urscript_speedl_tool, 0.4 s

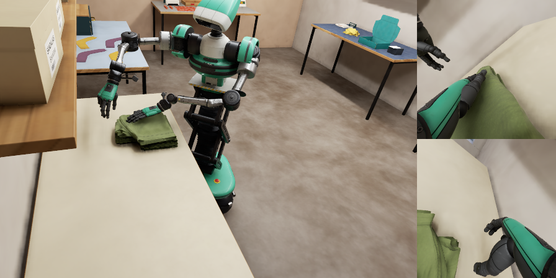R -420 766 1312, -10 99 2, -20 0 -98, 72, tips 15 3 124, 24 90 126, 6 90 126, -10 40 66, -21 39 60. L -285 920 1463, -28 95 -12, 89 31 33, 22, tips 56 -104 74, 26 -137 104, 5 -145 110, -18 -141 102, -40 -123 85. Base. Camera 1748, 5 56 83, 100 -9 0

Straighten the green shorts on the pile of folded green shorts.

speedl(in_tool([0.000, 0.000, 0.000, 0.00, 0.00, 0.00]), a=5) # right
rq_move(63) # right
set_thumb([0.000, 0.000, 0.000]) # right
set_index([0.000, 0.000, 0.000]) # right
set_middle([0.000, 0.000, 0.000]) # right
set_ring([0.000, 0.000, 0.000]) # right
set_little([0.000, 0.000, 0.000]) # right
speedl(in_tool([0.001, 0.022, -0.050, -0.03, 0.01, 0.01]), a=5) # left
rq_move(180) # left
set_thumb([0.000, 0.000, 0.000]) # left
set_index([0.000, -0.017, -0.017]) # left
set_middle([0.000, -0.021, -0.020]) # left
set_ring([0.002, -0.006, -0.007]) # left
set_little([0.000, 0.000, 0.000]) # left
set_base([0.000, 0.000, 0.000])
